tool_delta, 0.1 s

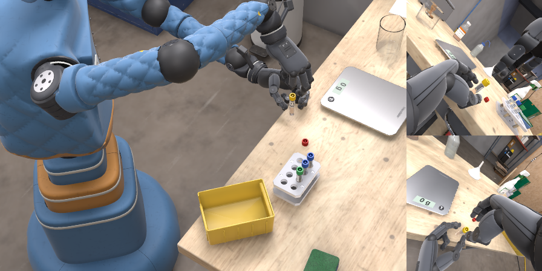R 140 1286 1179, 0 100 -1, 63 0 -77, 37, tips 17 20 123, 26 73 125, 6 74 124, -13 40 67. L 138 1371 1182, 19 10 -98, -98 0 -19, 27, tips 16 -25 123, 25 -68 124, 6 -68 124, -13 -40 66. Camera 1409, -6 78 62, 100 7 0

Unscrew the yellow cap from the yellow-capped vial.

R499500503500500506500t500500500i500501500m500499500r500500500 L500500500500500500501t500500499i500500500m500500500r500500501
